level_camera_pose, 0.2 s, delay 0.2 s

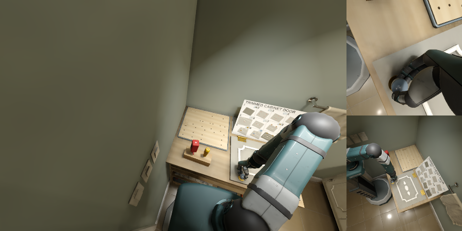R 457 913 224, 8 80 -60, -11 60 79, 22, tips 15 26 124, 24 63 126, 6 64 125. Base. Camera 967, 0 78 62, 100 0 0
R614728306508580440489560579022t500500500i500500500m500500500 B500500500

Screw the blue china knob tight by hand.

R615728305457580458556561556008t503518495i498491497m500491496
